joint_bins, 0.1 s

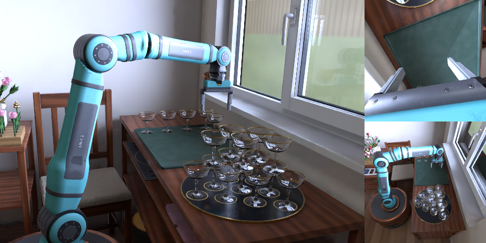R joints -53 9 88 0 83 -67, 480 551 973, 0 -1 -100, -87 -49 0, 110. Base. Camera 743 -934 1295, -26 93 -25, 96 28 3

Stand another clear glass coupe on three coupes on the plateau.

124 133 123 128 128 118 255 128 128 128
